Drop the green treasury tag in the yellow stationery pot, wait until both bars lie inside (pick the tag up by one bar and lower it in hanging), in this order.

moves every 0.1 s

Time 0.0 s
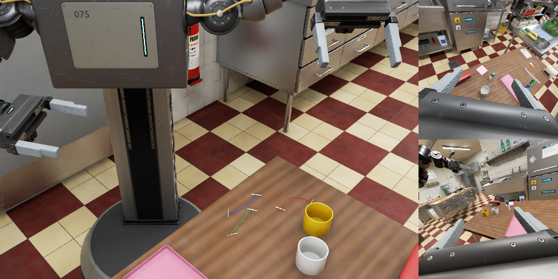C537 R436612400598507481481508402110e326646437 L561577398503557418400498495110e592555503

hold
L498504500501503499500
L494510500502508498500
L489520500504511497500
L484531499505513497490
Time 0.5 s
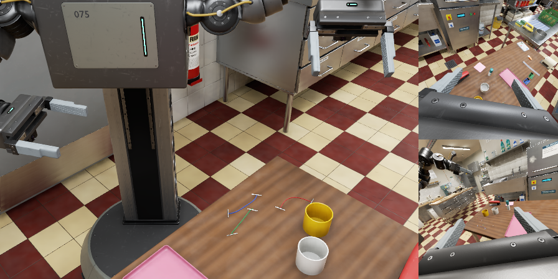C537 R436612400598507481481508402110e327646437 L558583398496560420400501506110e594558502

L479540498505515497500
L476546498505516497478
L475548499505516496500
L475549500505517496479
L474549500506518496500
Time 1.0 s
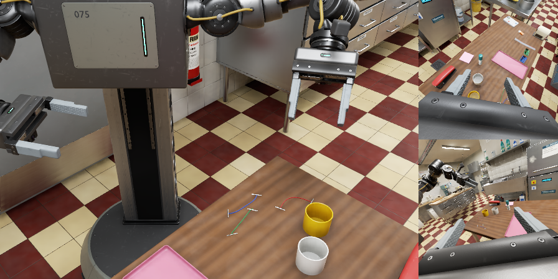C537 R436612400598507481481508402110e327646437 L545608398478568430407506536075e597569495

L475548500506518496488
L476547500506518496500
L475548500506518496487
L475548500506518496500
L475548499506519496488
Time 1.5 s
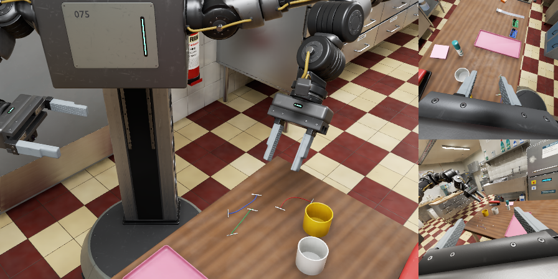C537 R436612400598507481481508402110e327646436 L532633398463577448423507564043e595565484

L475548499506519496500
L476549499506518496490
L477546499505517496500
L478542498505517496500
L481536499505516497500
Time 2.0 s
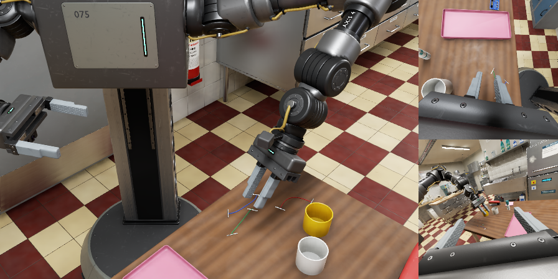C537 R436612400598507481481508402110e327646436 L520657397456585470448504585028e585561458

L485530499505515497500
L489522500504514497500
L492514500503512497500
L495508501502509498500
hold
